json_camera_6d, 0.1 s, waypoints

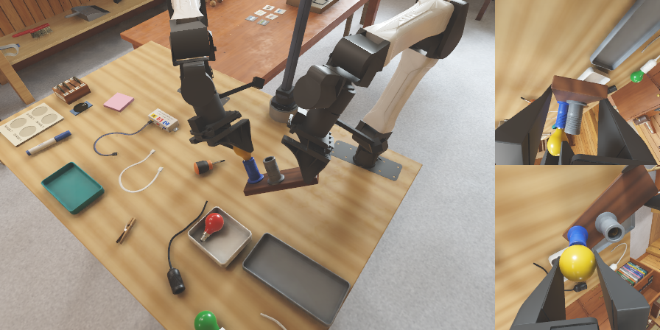R -9 -42 700, 34 84 42, 63 12 -77, 44. L 137 13 679, -41 73 55, -22 50 -83, 63. Camera 696, -3 -64 -77
{"right": {"position": [-0.009, -0.042, 0.700], "rotation": [0.699, -0.523, 0.488, 0.629, 0.124, -0.767], "gripper": 0.044}, "left": {"position": [0.137, 0.013, 0.679], "rotation": [0.886, 0.462, 0.043, -0.222, 0.504, -0.835], "gripper": 0.063}}

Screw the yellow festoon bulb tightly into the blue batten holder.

{"right": {"position": [-0.008, -0.041, 0.699], "rotation": [0.900, -0.419, 0.123, 0.278, 0.332, -0.901], "gripper": 0.041}, "left": {"position": [0.137, 0.013, 0.679], "rotation": [0.888, 0.458, 0.038, -0.225, 0.507, -0.832], "gripper": 0.053}}
